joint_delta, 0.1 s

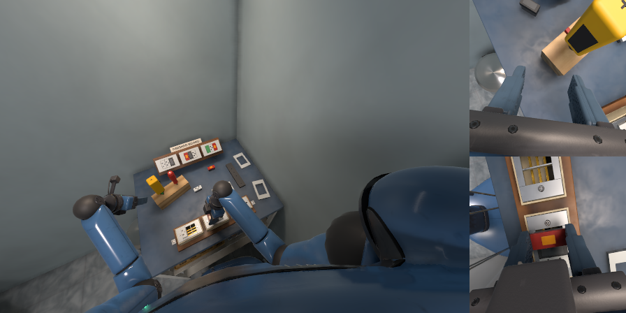R joints -28 -1 111 19 -102 -66, 371 21 95, -5 34 -94, 99 16 1, 46. L joints 24 5 116 21 -100 141, 511 316 178, 46 -19 -87, -39 -92 0, 58. Torso joints 750. Base. Camera 103 -22 850, 60 -18 -78, -28 -96 0

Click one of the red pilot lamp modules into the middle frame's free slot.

R500498491499510496491 B500500500
